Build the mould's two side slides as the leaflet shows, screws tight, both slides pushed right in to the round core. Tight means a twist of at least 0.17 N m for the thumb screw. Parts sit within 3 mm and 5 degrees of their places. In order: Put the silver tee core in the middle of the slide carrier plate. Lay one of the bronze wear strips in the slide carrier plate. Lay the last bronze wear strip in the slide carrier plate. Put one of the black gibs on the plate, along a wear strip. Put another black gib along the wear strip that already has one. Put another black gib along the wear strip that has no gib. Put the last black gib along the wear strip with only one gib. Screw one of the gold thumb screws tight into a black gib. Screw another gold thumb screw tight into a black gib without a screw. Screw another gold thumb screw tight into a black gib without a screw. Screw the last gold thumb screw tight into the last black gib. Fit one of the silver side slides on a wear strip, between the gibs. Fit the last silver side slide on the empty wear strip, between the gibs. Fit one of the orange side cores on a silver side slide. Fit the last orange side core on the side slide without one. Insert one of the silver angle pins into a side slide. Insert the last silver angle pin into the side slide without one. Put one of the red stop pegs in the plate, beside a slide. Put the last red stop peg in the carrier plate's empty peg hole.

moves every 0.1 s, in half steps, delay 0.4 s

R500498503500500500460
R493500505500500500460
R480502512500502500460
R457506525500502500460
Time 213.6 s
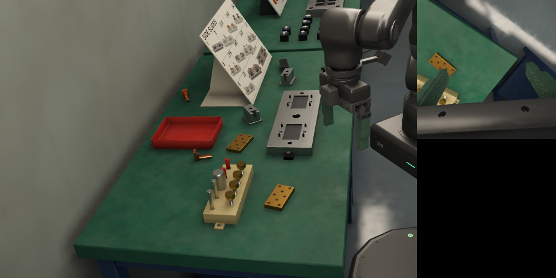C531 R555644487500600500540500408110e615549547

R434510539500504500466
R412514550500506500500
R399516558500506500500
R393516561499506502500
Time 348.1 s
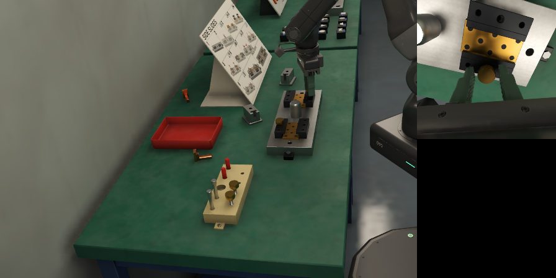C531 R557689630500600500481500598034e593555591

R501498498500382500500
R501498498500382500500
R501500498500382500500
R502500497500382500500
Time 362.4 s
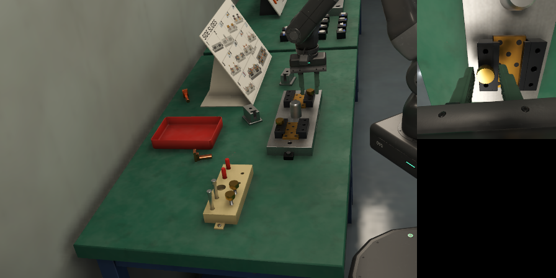C531 R557690630500600501400500507034e593555591

R501498498500384500500
R502498497500382500500
R501500498500382500500
R501500498500384500500
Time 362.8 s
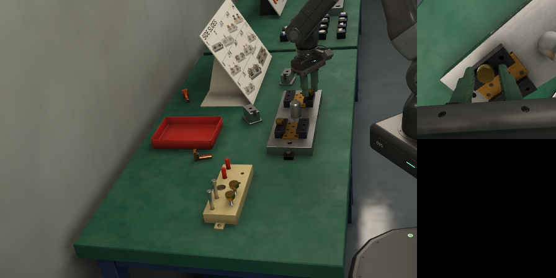C531 R557690630500600500431500427034e593555591

R501498498500384500500
R501498498502384501500
R501498498502392501467
R501500498500434500500
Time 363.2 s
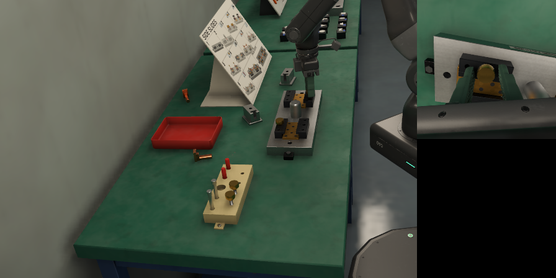C531 R557690630500600500513500401034e593555591

R501500498500476500500
hold
R501498498
hold
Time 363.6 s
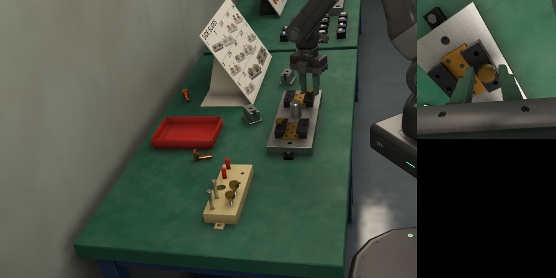C531 R557690630500600500580500441034e593555591

R501498498500510500500
R501498498500550500500
R501498498500592500500
R501498498500612500500
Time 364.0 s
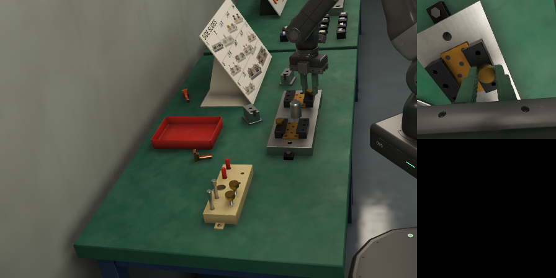C531 R557690630500600500583500444024e593555591

R501498498500616500500
R501498498500616500500
R501498498500616500500
R501498498500616500500
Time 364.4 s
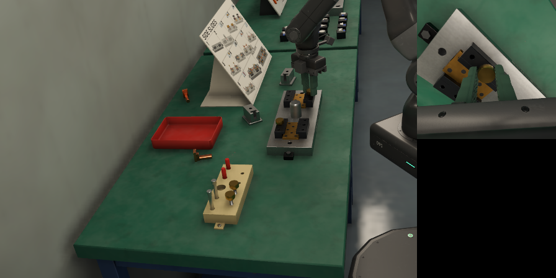C531 R557690630500600500549500413024e593555591

R501498498500616500500
R501498498500616500500
R500498497500616500500
R500498497500616500500
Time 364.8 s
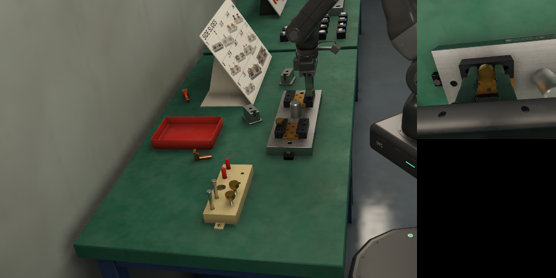C531 R557690630500600500464500407024e593555591

R500498497500618500500
R500498497500618500500
R500498497500620500500
R500498497500620500500
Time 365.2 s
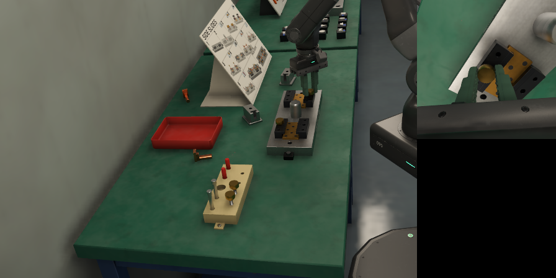C531 R557690630500600500405500468024e593555591

R500498497502620501500
R501498498502618501500
R501498498500618500500
R501498498500618500500
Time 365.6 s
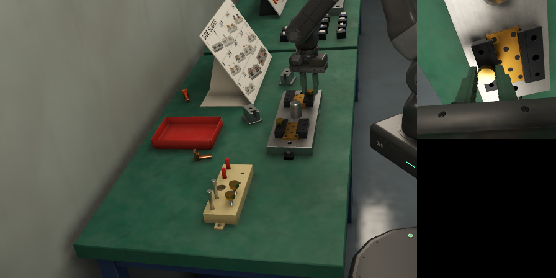C531 R557690630500600500415500552025e593555591

R501498498500612500500
R502500497500570500500
R502500497500526500500
R502500497500506500500
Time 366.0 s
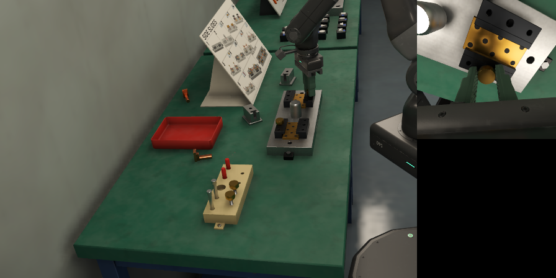C531 R557690630500600500486500599024e593555591

hold
R502500497500502500514
R502500497500502500512
hold
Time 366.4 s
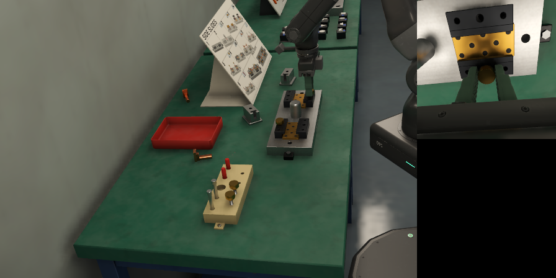C531 R557690630500600500527500596024e593555591

hold
R501496498
R501486498
R501476498500498500500
R498464493500494500500
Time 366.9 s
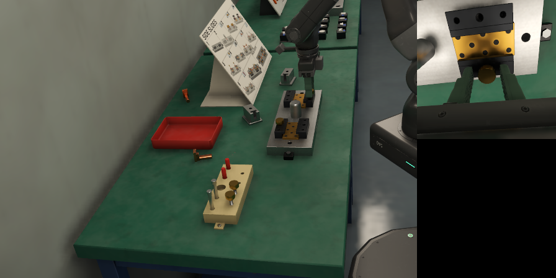C531 R557690630500600500528500596038e593555591

R494458485500488500503
R482456465500468500500
R469458442500446500500
R455466419500426500500
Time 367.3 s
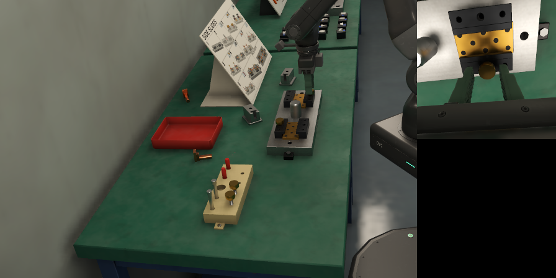C531 R557686630500600500527500596036e595554590

R446472404500410500500
R442480396500402500500
R442484393499400502500
R442488393497400500500
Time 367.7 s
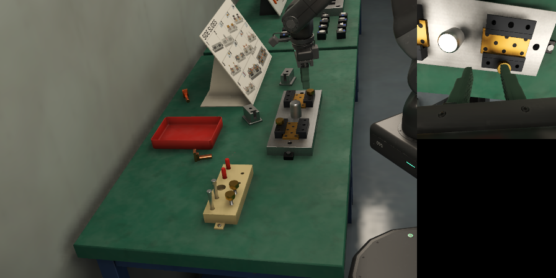C531 R551677621500600500497500600039e601551583

R440492392498400499500
R440496392498400499500
R440496392497398500500
R440498395497398500500
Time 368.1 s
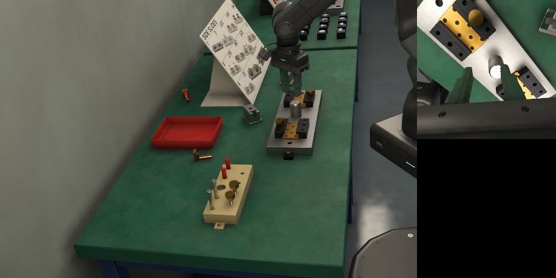C531 R538673598500600501430499572039e601550574

R440500395499400502500
R439502393499400502500
R440502392498400499500
R440506392498398499500
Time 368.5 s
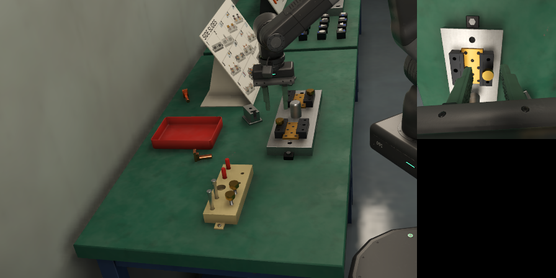C531 R525672575500600501400500504039e595552567

R440508395499398502500
R442512396499400502500
R443518397498402499500
R447526405498412499500
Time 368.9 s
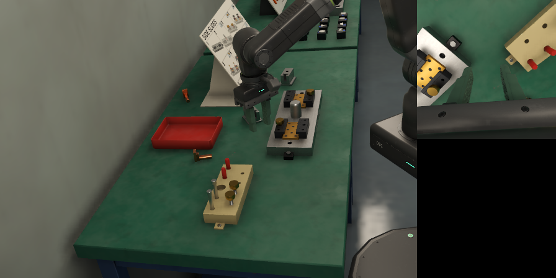C531 R511672552501600501425501434039e586556558

R453530420499424502500
R469536445499446502500
R483538466499466502500
R493532487499484502500
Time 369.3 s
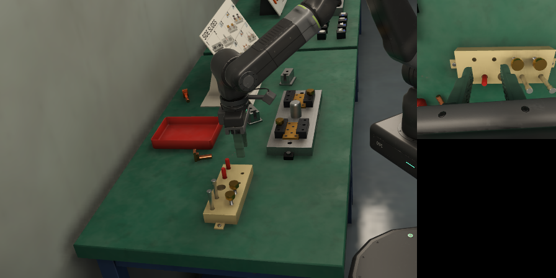C531 R498675529501600501490501400039e575565546

R500524497
R502512501
hold
hold
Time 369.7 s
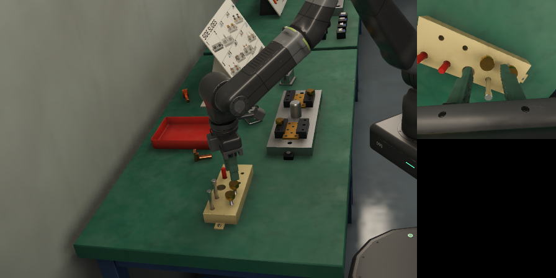C531 R491683518500600501527501404039e567573538

hold
hold
R503498502
R502498504
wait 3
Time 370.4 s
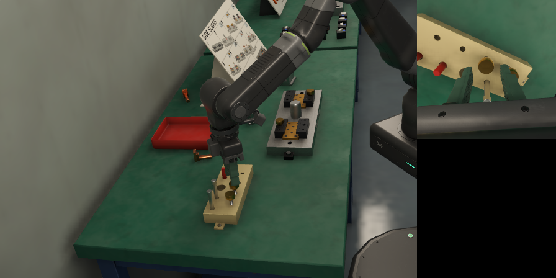C531 R491686518500600500527500404039e565574537

R503508500
R503518500
R503522500
R503520500
R503514500
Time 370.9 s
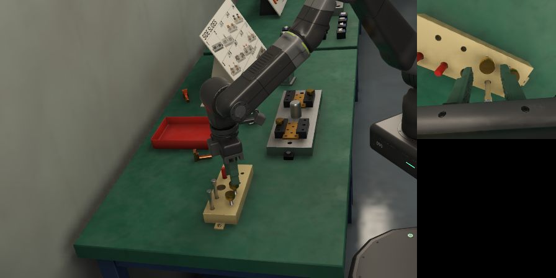C531 R491686519500600500527500404039e565574537

R502508501
R502504501
hold
hold
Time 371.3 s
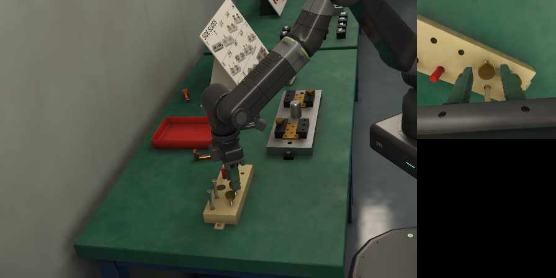C531 R491690518500600500527500404039e564576536

R502498501500500500462
hold
hold
hold
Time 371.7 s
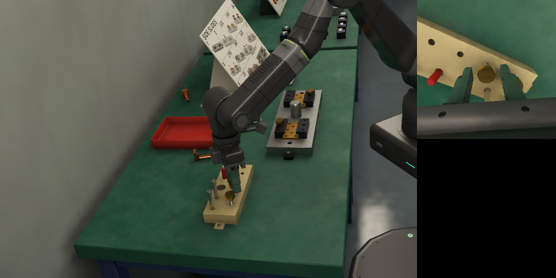C531 R491692519500600500527500404039e563577536

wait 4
R502488501
R502478501
R502470501
R502466501
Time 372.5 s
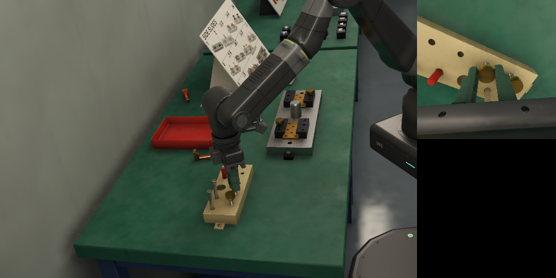C531 R491692519500600500527500404024e563577536

R507458508500494500500
R513452516500482500500
R531450535500460500500
R545452556501438498500
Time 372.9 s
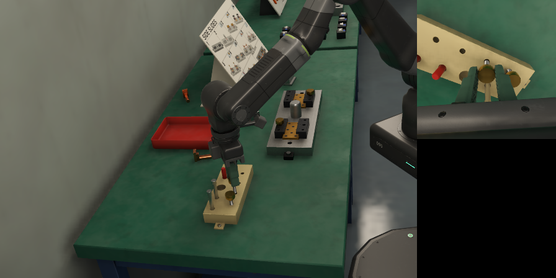C531 R491687519500600500527500404024e565575537

R559458574501420498500
R567466583498406499500
R570474588498400499500
R572480590501400498500
